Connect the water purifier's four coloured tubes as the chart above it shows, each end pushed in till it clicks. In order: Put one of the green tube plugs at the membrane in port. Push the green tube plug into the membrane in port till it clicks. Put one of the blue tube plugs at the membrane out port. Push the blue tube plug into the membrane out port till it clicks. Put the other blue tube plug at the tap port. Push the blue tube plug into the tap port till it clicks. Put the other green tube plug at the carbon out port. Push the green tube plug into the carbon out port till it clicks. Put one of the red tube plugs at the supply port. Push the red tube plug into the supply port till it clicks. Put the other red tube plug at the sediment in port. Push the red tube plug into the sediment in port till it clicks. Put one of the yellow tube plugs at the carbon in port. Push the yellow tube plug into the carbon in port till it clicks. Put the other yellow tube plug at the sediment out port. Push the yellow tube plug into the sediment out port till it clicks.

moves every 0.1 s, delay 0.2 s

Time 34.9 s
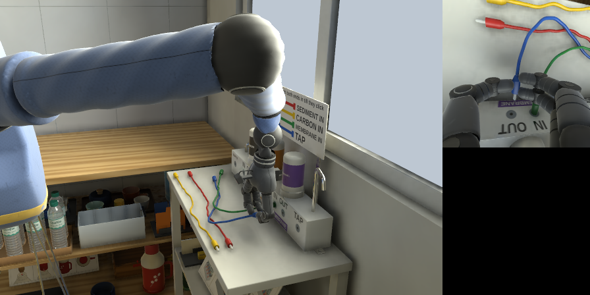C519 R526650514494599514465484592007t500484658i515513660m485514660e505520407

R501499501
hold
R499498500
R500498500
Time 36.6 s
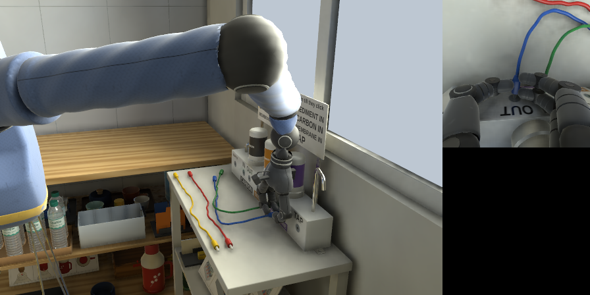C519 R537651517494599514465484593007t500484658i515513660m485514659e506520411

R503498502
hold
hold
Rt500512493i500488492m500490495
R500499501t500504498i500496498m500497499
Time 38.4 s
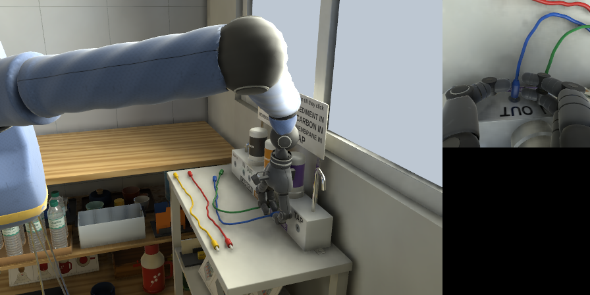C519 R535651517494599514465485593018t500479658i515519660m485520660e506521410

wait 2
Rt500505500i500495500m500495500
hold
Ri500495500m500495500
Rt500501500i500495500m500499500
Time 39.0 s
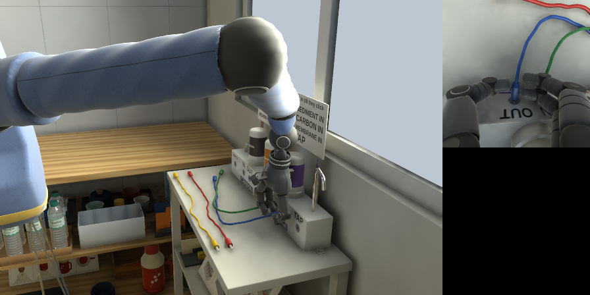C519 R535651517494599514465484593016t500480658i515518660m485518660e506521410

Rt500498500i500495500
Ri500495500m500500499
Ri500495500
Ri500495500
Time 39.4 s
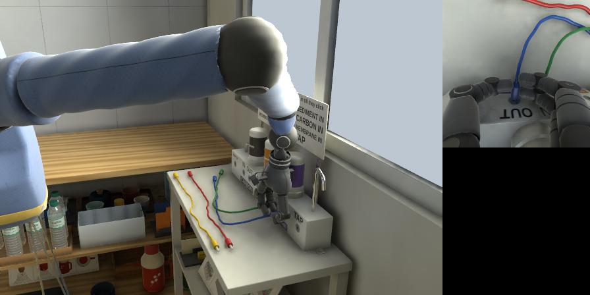C519 R535651517494599514465484593009t500482659i515511660m485516661e506521410

Ri500494500
Ri500494499
Rt500504498i500497497m500497499
Rt500511495i500492495m500492497
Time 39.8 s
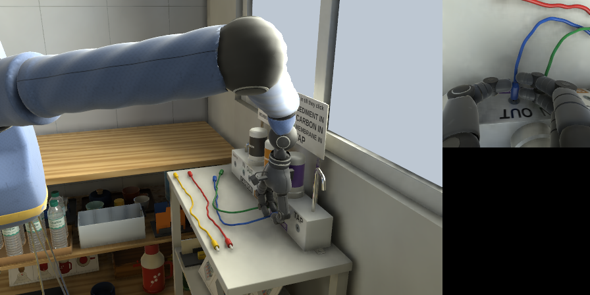C519 R535651517494599514465484593008t500481659i515508661m485516660e506521410

Rt500516491i500488492m500488494
Rt500513493i500489493m500490495
Rt500514492i500489493m500490495
Ri500489493m500489495
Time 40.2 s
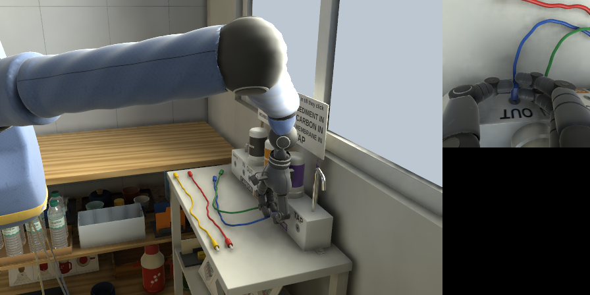C519 R535651516494599514466485593004t500484658i515506660m485514659e506521410

Rt500515491i500488493
Rm500488494
R500498501t500516491i500488493
R502498502t500516490i500487492m500487493
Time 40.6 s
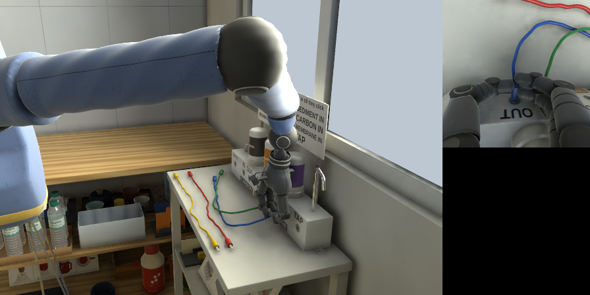C519 R535651516494599514466485593003t500484659i515505660m485514659e506521410

R505498503t500517490m500486493
R507498503
R507498503i500487492
R508498503t500517489
R508499504
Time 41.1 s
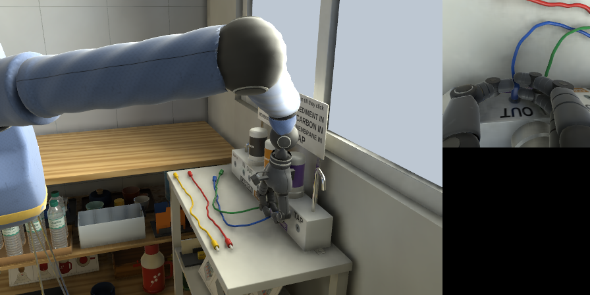C519 R536651517494599514466485593002t500485659i515505660m485514660e506521411

Rm500485492
R503499502
R500499501
R498499500
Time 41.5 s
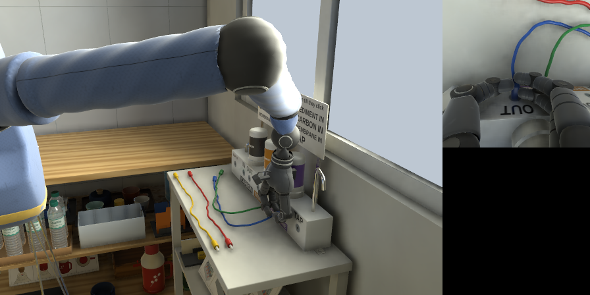C519 R537651517494599514466485593002t500485659i515504660m485514660e507521411

R496499500
R496499500
R496499500
hold
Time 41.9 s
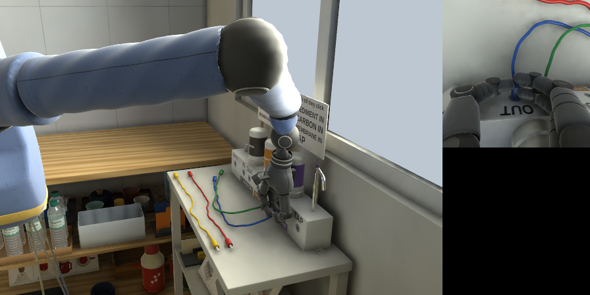C519 R537651517495599515466484593002t500485659i515504660m485513660e506521411

R496499499500500500500
hold
R497498500t500516490i500489493m500487494
R497497501t500507495i500500497m500495497
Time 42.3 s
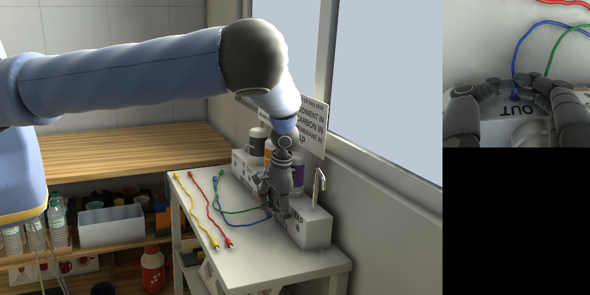C519 R536651517495599515466484593002t500485659i515504660m485513660e506521410

R497497501t500497499i500512499m500504499
R498497501t500493501i500515500m500507500
R496492500500498499500t500493501i500514500m500508501e499495500
R492484499500496497500t500495500i500508501m500505501e497491496
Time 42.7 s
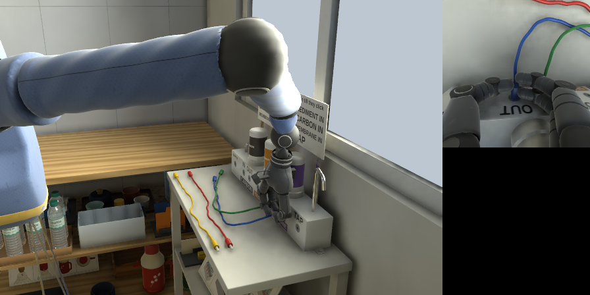C519 R536650517494599515466484593005t500484659i515509660m485514660e506521410

R486476502500493494500t500499499i500502500e495487493
R477470509500490492500e495483497
R472471521500488491500e498482508
R470479533500487491500e503485522
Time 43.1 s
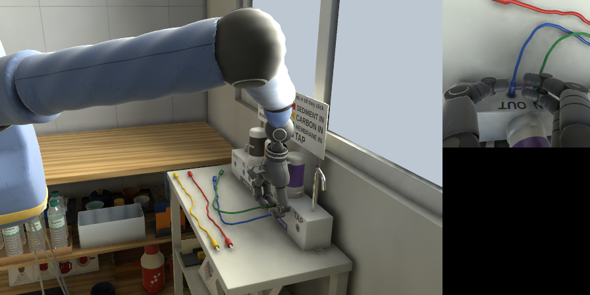C519 R533644517498599515460486590021t500477659i515521660m485521660e505517408

R470489541500487490500e506488533
R470494545500487490500e507490539
R470495545501486490500e506491542
R471495544501486490500e505492543
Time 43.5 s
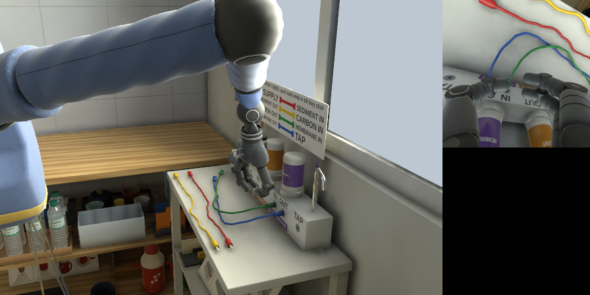C519 R520635533511598516440494579021t500478659i515521660m485521660e506508422

R472496545501487490500e504493547
R474497546501487490500
R477497547499486493500
R479498548496485499500e499497553
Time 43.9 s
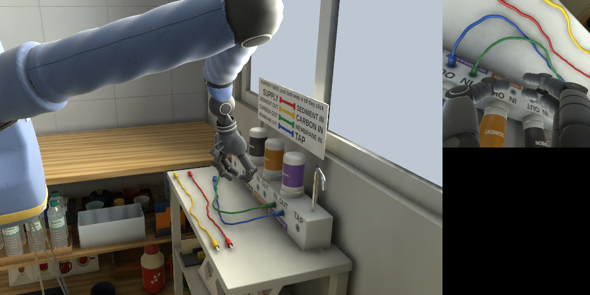C519 R509634550521596519426503567020t500478659i515521660m485521660e508504438

R482499550494485504500e497497554
R485500551493486505500e495500555
R486500551493485505500e493503556
R486500551493485505500e490503557
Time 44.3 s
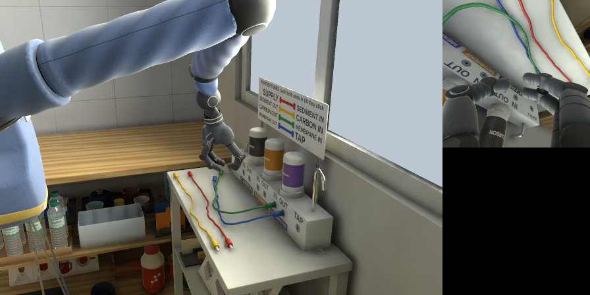C519 R501634571520596518413508549020t500478659i515521660m485521660e507501462

R486502551493485505500e488505559
R486507551493485505500e485510562
R489514543493486504500
R492522529494488503500
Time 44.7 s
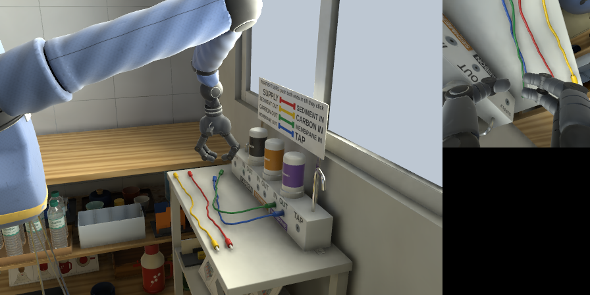C519 R494636597507599509403505524020t500478659i515521660m485521660e501503495

R495524516496491503500
R498521506497493502500
R499514501498495501500
hold
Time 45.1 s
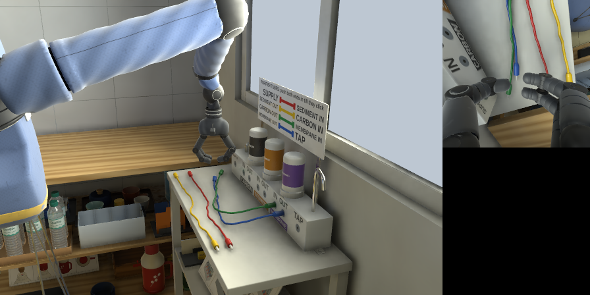C519 R491644607501600501400501509020t500478659i515521660m485521660e497508508

hold
hold
R499499500
hold
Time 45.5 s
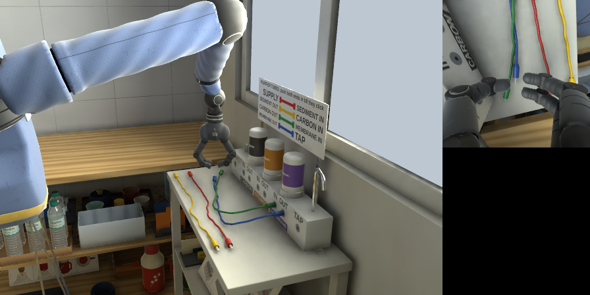C519 R491648608500600499400500504020t500478659i515521660m485521660e497510511

hold
R499500500
hold
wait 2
R495499507
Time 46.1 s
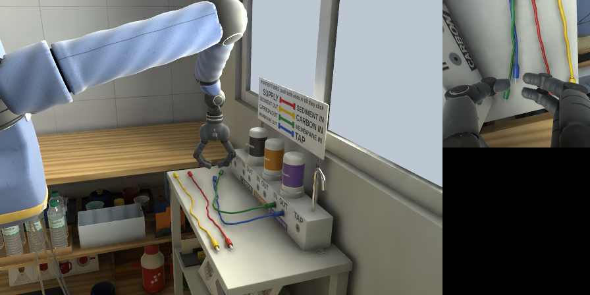C519 R491648608500600500400500505020t500478659i515521660m485521660e497511511

R491500515
R487501521500499500500e490505522
R486504523e489506523
R489512517
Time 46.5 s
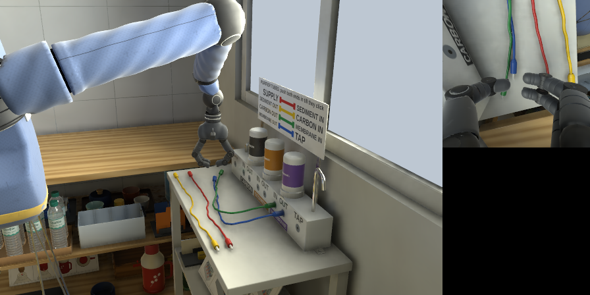C519 R489649612500600500400500504020t500478659i515521660m485521660e496512514

R494519509
R497520504
R498517501
R499513500
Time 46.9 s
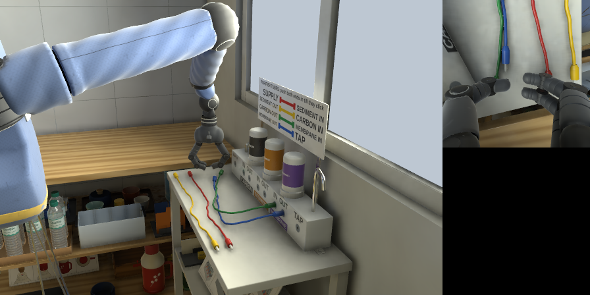C519 R486655618500600499400500504020t500478659i515521660m485521660e493516521

R500509500
R503504499
R506503498
R511502497
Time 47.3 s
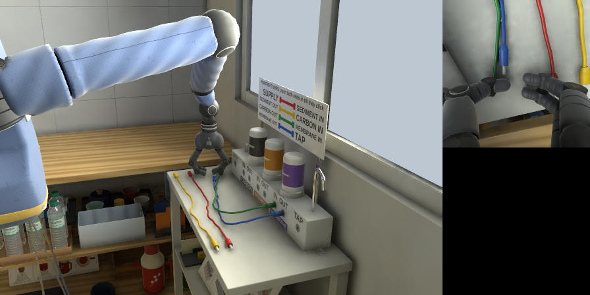C519 R486660618500600500400500504020t500478658i515521660m485521660e493520523

R514502495
R510502490
R504502486t500497502e506499489
R500500484
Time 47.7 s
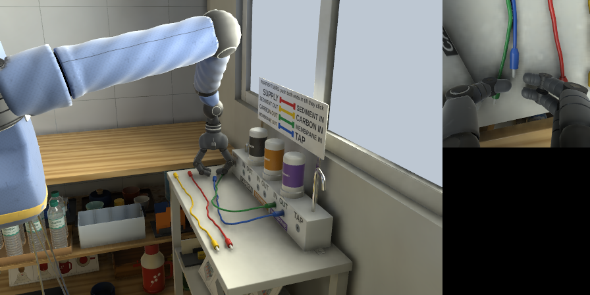C519 R491660616500600500400500504019t500479658i515521660m485521660e495520520

R498497483t500498501
R498498484t500499501
R499499487
R498500490
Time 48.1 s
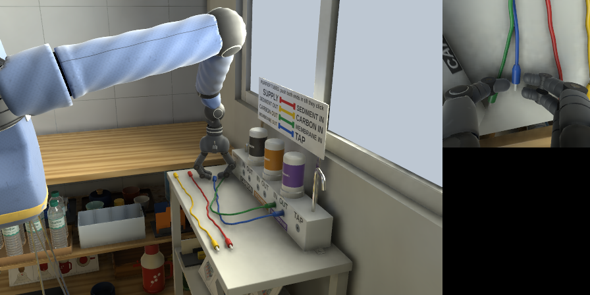C519 R491661609500600500400500504021t500477659i515521660m485521660e497519516

R498500493
R498501496
R499503498t500501500
hold
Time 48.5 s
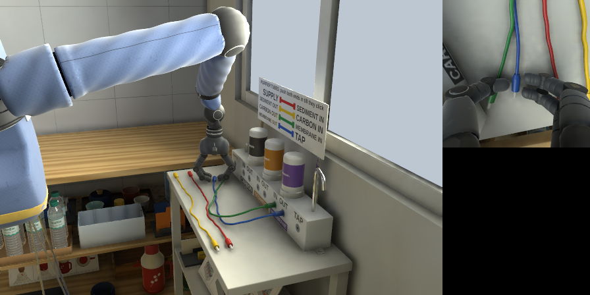C519 R491661605500600500400500504022t500477659i515521660m485521660e499518512

Rt500501500
hold
hold
R499499499
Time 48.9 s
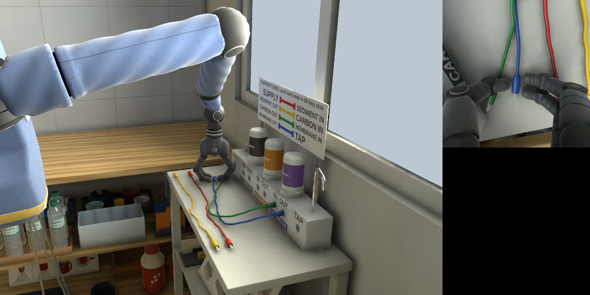C519 R491661605500600500400500504021t500478659i515521660m485521660e499518511

R498498498
hold
hold
hold
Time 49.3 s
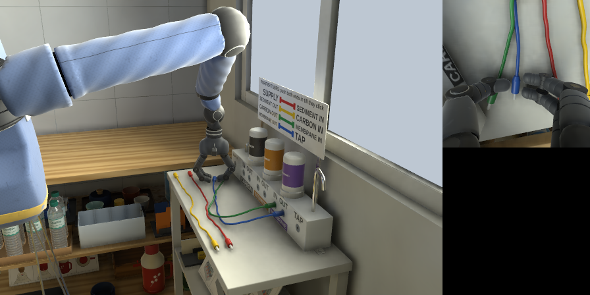C519 R491661604500600500400500504020t500478659i515521660m485521660e499518511

hold
R499499500t500505500i500495500m500495500
hold
R499498500i500495500m500495500
Rt500503500i500495500m500495500
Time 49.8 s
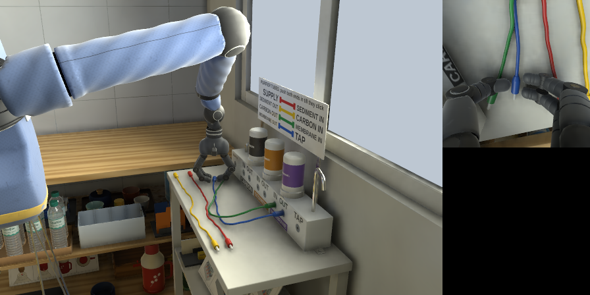C519 R491661604500600500400500504019t500479659i515520660m485520660e499518511

Rt500503500i500495500m500495500
Rt500499500i500495500m500498500
Rt500502498i500498498m500497498
Rt500507496i500494497m500493497
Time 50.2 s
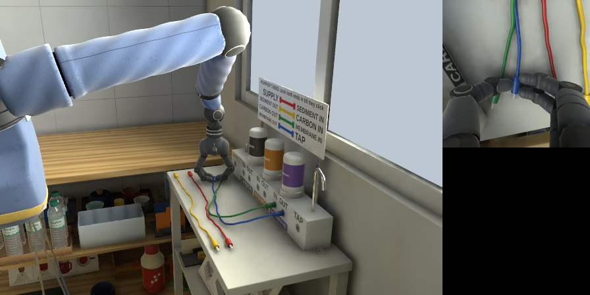C519 R491661604500600500400500504009t500483659i515514660m485514661e499518511

Rt500512494i500491495m500490495
Rt500513493i500490495m500490495
hold
Ri500489494
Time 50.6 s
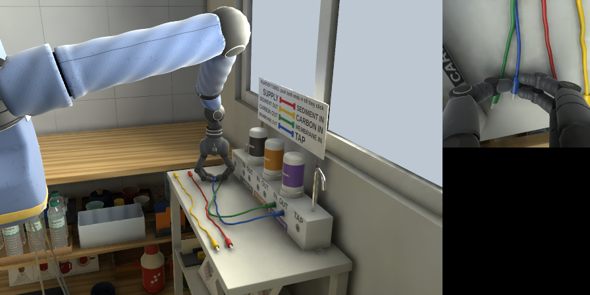C519 R491661604500600500400500504008t500483659i515513660m485513660e499518511

Rm500489494
hold
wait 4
R497498499
R492496498
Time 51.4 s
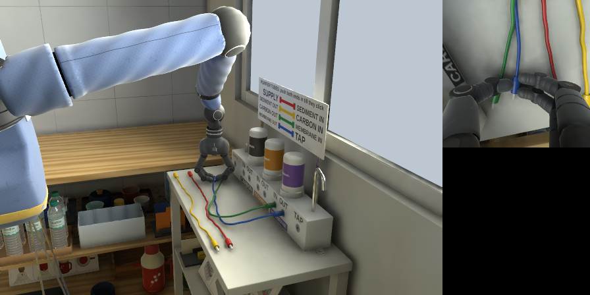C519 R491661604500600500400500504007t500483659i515513660m485513660e499518511

R486491496
R482485495
R482478494500501499500e498485496
R481470494501502499500e498479492
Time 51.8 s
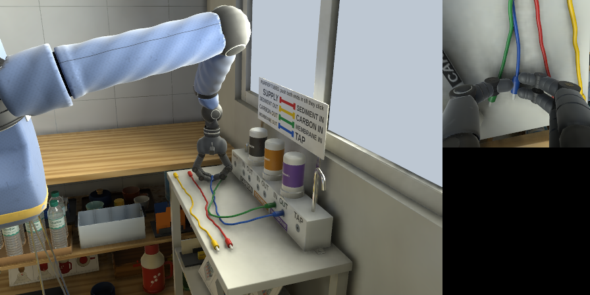C519 R488659603500600500400500504007t500483659i515513661m485513660e499517510

R482461494502504498500e499475486
R485453491503505497500e498472482
R488452484503506497500e499469475
R490456474503506497500
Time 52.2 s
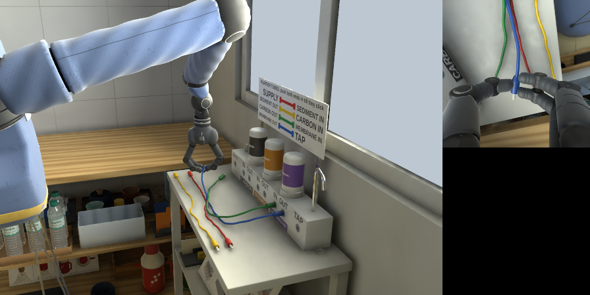C519 R480647601502600502400502507007t500483659i515513661m485513660e498507505

R493464463503506497500
R496472456502506497500
R498478452502506497500
R500481451503506497500e505486449
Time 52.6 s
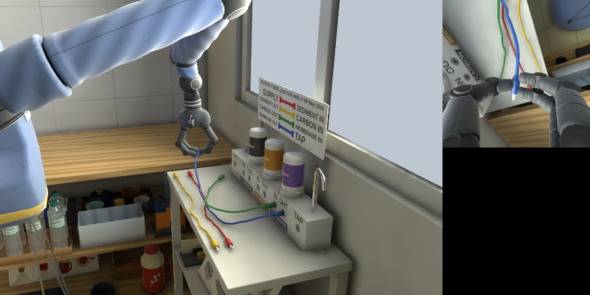C519 R476627587509599508402508517007t500483659i515513661m485513660e500492485

R503483450503506497500e503487447
R506485449502505497500e502490446
R509487450502505497500
R511489450502506497500
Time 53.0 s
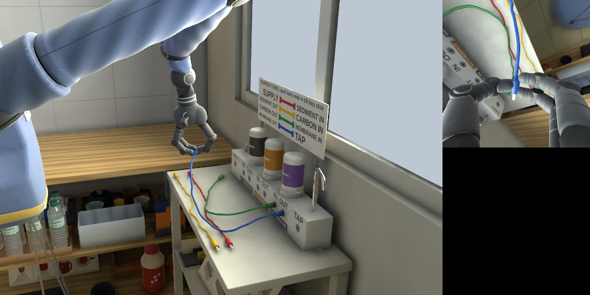C519 R477620568514598512404511526007t500483659i515513661m485513660e501487468

R512490450502506497500e499501441
R514491451503506497500e495501439
R515492451502507497500
R516495450502509498500
